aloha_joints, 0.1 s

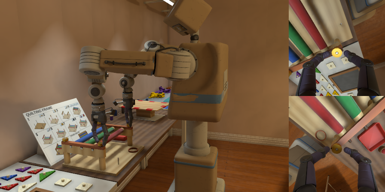R joints 106 -5 -128 82 -53 20 -134, 405 -80 154, 0 -1 -100, 68 -74 1, 37, tips 0 -27 146, 0 27 146. L joints 98 25 -112 95 -70 5 137, 402 220 154, 0 0 -100, -92 39 0, 37, tips 0 27 146, 0 -26 146. Torso joints 587. Base. Camera -188 1088 548, 38 -91 -18, -92 -38 -3
[1.709, 0.441, -1.959, 1.667, -1.227, 0.084, 2.388, 0.29, 0.000, 0.027, 0.146, 0.000, -0.026, 0.146, 1.852, -0.085, -2.238, 1.439, -0.920, 0.352, -2.336, 0.30, 0.000, -0.027, 0.146, 0.000, 0.027, 0.146, 0.587, 0.000, 0.000, 0.000]

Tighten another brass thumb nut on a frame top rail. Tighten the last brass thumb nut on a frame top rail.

[1.701, 0.438, -1.963, 1.658, -1.222, 0.080, 2.380, 0.28, 0.000, 0.026, 0.146, 0.000, -0.025, 0.146, 1.842, -0.086, -2.244, 1.433, -0.916, 0.346, -2.337, 0.29, 0.000, -0.026, 0.146, 0.000, 0.027, 0.146, 0.586, 0.000, 0.000, 0.000]
